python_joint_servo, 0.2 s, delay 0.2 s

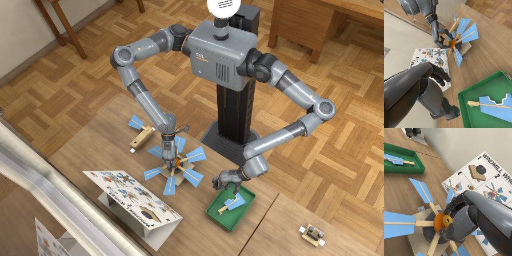R joints 99 45 -117 107 -136 36 -88, 504 -33 107, 0 1 -100, 92 39 1, 35, tips 17 21 124, 26 72 124, 6 73 125, -13 40 67. L joints 7 74 -18 119 88 -46 -60, 528 275 170, 40 4 -92, -17 99 -3, 63, tips 16 -7 123, 27 -86 125, 6 -86 125, -13 -40 67. Torso joints 681. Base. Camera 948 499 1397, -42 -36 -83, -52 85 -10
right.servo_j([1.733, 0.780, -2.045, 1.862, -2.381, 0.624, -1.538])
right.gripper.move(0.035)
right.move_thumb(0.017, 0.021, 0.124)
right.move_index(0.026, 0.072, 0.124)
right.move_middle(0.006, 0.073, 0.125)
right.move_ring(-0.013, 0.040, 0.067)
left.servo_j([0.119, 1.292, -0.315, 2.083, 1.540, -0.810, -1.050])
left.gripper.move(0.063)
left.move_thumb(0.016, -0.007, 0.123)
left.move_index(0.027, -0.086, 0.125)
left.move_middle(0.006, -0.086, 0.125)
left.move_ring(-0.013, -0.040, 0.067)
torso.move(0.681)
base.move(0.000, 0.000, 0.000)

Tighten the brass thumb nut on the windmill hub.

right.servo_j([1.730, 0.779, -2.043, 1.859, -2.381, 0.630, -1.533])
right.gripper.move(0.033)
right.move_thumb(0.017, 0.023, 0.124)
right.move_index(0.025, 0.072, 0.124)
right.move_middle(0.006, 0.071, 0.125)
left.move_thumb(0.016, -0.006, 0.123)
left.move_index(0.028, -0.087, 0.125)
left.move_ring(-0.013, -0.041, 0.066)
